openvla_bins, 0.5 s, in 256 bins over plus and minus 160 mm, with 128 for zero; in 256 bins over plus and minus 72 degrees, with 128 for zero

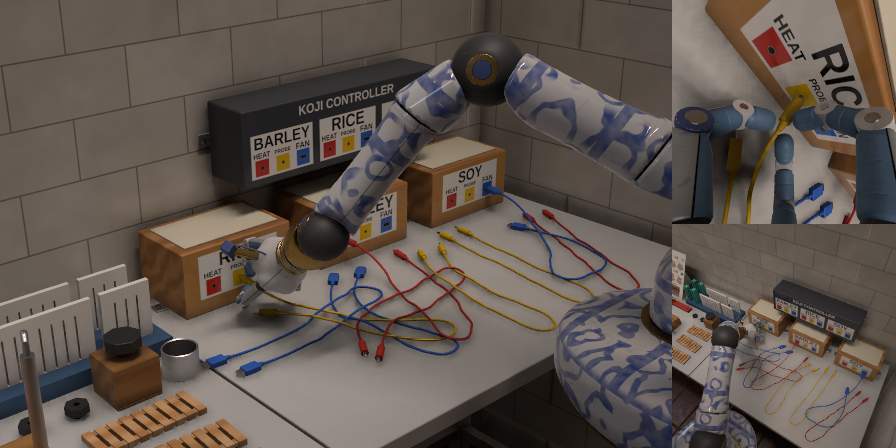R -135 97 1607, -47 32 82, 51 -67 55, 18, tips 0 -17 133, 15 9 132, -14 9 132. Base. Camera 1548, -1 -92 -38

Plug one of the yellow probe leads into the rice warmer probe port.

128 128 128 128 128 128 14 128 133 128 125 127 128 131 126 128 128 128 128
